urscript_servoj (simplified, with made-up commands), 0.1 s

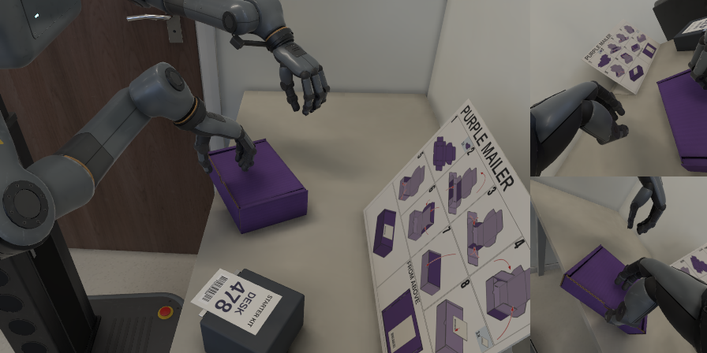R joints 16 38 -73 122 -8 -69 63, 378 2 881, 1 -1 -100, 92 39 0, 52, tips 17 13 124, 27 83 125, 6 82 125, -16 80 121. L joints 18 51 -39 112 51 -42 -1, 550 127 938, 11 -14 -98, -67 72 -18, 18, tips 17 -29 124, 25 -64 125, 6 -64 125, -14 -65 121. Torso joints 769. Base. Camera 445 -754 1394, 2 81 -59, 100 -4 -2
right: servoj([0.2738, 0.6708, -1.2759, 2.1237, -0.1375, -1.2016, 1.1011])
right: rq_move(116)
right: set_thumb([0.017, 0.013, 0.124])
right: set_index([0.027, 0.083, 0.125])
right: set_middle([0.006, 0.082, 0.125])
right: set_ring([-0.016, 0.080, 0.121])
left: servoj([0.3068, 0.8895, -0.6848, 1.9596, 0.8947, -0.7361, -0.0189])
left: rq_move(207)
left: set_thumb([0.017, -0.029, 0.124])
left: set_index([0.025, -0.064, 0.125])
left: set_middle([0.006, -0.064, 0.125])
left: set_ring([-0.014, -0.065, 0.121])
set_torso([0.769])
set_base([0.000, 0.000, 0.0000])

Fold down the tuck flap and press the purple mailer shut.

right: servoj([0.2128, 0.6403, -1.3474, 2.0797, -0.4189, -1.1060, 1.1813])
right: rq_move(120)
right: set_index([0.027, 0.081, 0.125])
right: set_middle([0.006, 0.080, 0.125])
right: set_ring([-0.015, 0.080, 0.121])
left: servoj([0.3081, 0.8890, -0.6852, 1.9565, 0.8967, -0.7353, -0.0208])
left: set_thumb([0.017, -0.030, 0.124])
left: set_middle([0.006, -0.063, 0.124])
set_base([0.000, 0.000, -0.0003])
